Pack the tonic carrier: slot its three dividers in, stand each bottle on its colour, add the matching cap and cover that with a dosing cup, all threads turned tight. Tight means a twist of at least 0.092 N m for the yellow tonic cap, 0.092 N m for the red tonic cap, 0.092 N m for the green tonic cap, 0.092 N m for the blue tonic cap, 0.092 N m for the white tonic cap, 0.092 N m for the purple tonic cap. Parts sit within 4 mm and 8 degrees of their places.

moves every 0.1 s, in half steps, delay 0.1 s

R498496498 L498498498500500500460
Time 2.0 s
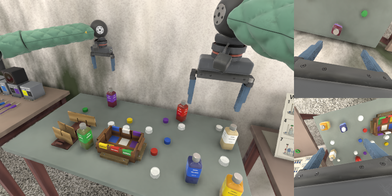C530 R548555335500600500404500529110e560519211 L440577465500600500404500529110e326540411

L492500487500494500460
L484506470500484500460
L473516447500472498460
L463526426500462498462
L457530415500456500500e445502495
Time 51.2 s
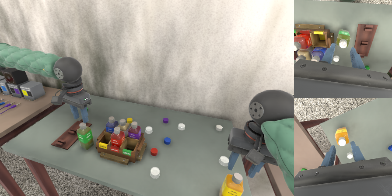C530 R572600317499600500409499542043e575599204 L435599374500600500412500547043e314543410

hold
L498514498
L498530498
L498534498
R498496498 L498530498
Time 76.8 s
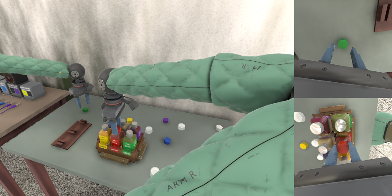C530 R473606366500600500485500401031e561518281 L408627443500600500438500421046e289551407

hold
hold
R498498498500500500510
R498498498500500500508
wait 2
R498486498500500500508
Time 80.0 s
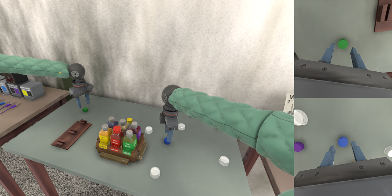C530 R529628380500600500506500400047e576544266 L408627443500600500438500421046e289550407

R498530498
R498514498
R498502498500502500478
hold
hold
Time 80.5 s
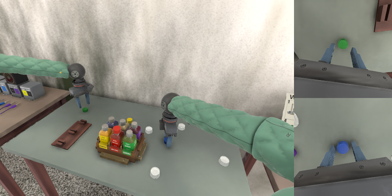C530 R529636380500600500505500400047e576547267 L408627443500600500438500421046e289550407

hold
R498494500
R496476498500498500500
R490456499500492500500
R470438500500476500500
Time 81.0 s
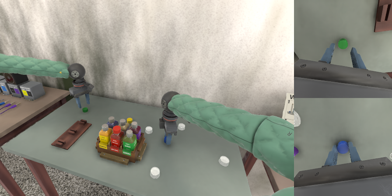C530 R529633380500600500506500400031e576546267 L408627443500600500438500421046e289551407

R450428500500458498500
R436424500500448498500e487472528
R432422500500444500500
R430422501500440502500
R428420501500438502500
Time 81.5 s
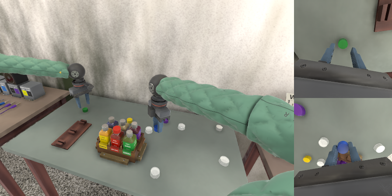C530 R514614381501600500548500412031e573539270 L408627443500600500438500421046e289550407

R429428499500440500500
R425432499500438500500e477470543
R417450500498432500500e478478551
R407462501498422500500e474480564
R402470502500418500500e472480566
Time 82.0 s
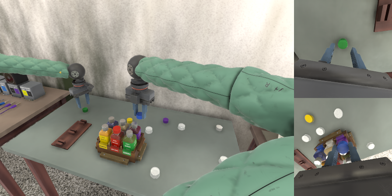C530 R494598381501600499590499456031e568530278 L408627443500600500438500421046e289551407

R399470500500416502500e470480568
R401472500500418502500e470484568
R411472501500424502500e470488566
R430478501500440500500e473492556
R454484500500460500500
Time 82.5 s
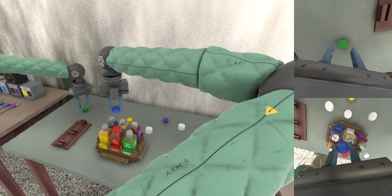C530 R469591381501600500596500528031e560524293 L408627443500600500438500421046e289550407

R476492499500480502500
hold
R500498498500500500500
hold
hold
hold
